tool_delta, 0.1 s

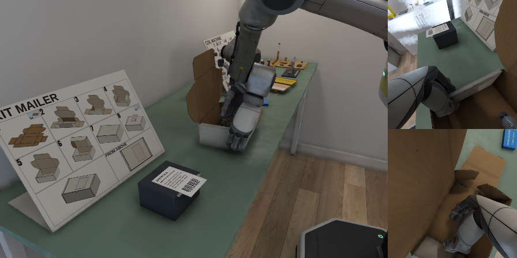R 107 432 947, -46 64 -61, 27 76 60, 51, tips 13 17 134, 25 84 135, 7 85 135, -11 85 131. L 130 467 834, -10 92 37, 38 -30 87, 6, tips 16 -37 134, 24 -58 135, 7 -60 135, -12 -60 131. Base. Camera 1282, 0 45 89, 100 0 0

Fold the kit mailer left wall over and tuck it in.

R499498503493498497500t500501500i500500500r500500500 L502480494502501499494t501485495i499508497m500505498r500501500 B500500500
